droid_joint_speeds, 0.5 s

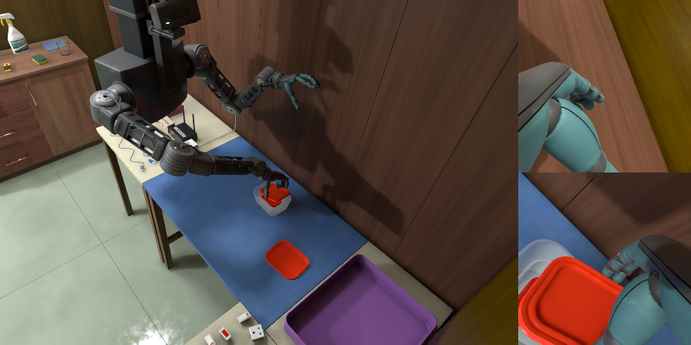R joints 78 4 -115 67 69 -24 4, 574 122 108, 24 -6 -97, 30 95 2, 95, tips 15 -9 124, 24 101 125, 7 102 125, -10 41 62. L joints 17 25 0 130 16 -41 28, 590 242 557, 88 -28 -38, -43 -10 -90, 96, tips 15 12 123, 21 -106 124, 4 -106 125, -13 -107 122. Torso joints 451. Base. Camera 1040 -880 1312, -35 62 -70, 84 54 6

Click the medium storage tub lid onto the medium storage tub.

[-0.09, -0.02, 0.00, 0.01, -0.27, -0.02, 0.22, 0.16, 0.000, 0.000, 0.000, 0.000, 0.000, 0.000, 0.000, 0.000, 0.000, 0.000, 0.000, 0.000, 0.00, 0.00, 0.00, 0.00, 0.00, 0.00, 0.00, 0.00, 0.000, 0.000, 0.000, 0.000, 0.000, 0.000, 0.000, 0.000, 0.000, 0.000, 0.000, 0.000, 0.000, 0.000, 0.000, 0.000]
